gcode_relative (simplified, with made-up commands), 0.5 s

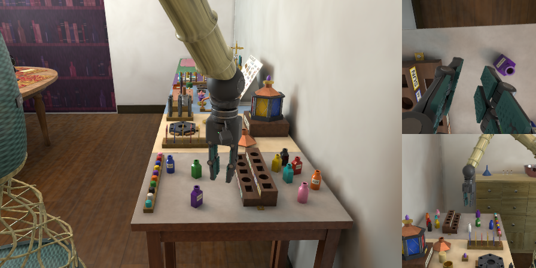R 694 -301 109, 0 0 -100, -80 60 0, 28. Camera 431 -911 494, 29 87 -39, 95 -32 0

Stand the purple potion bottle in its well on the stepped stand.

G91 G1 X-16.0 Y5.1 Z-5.2
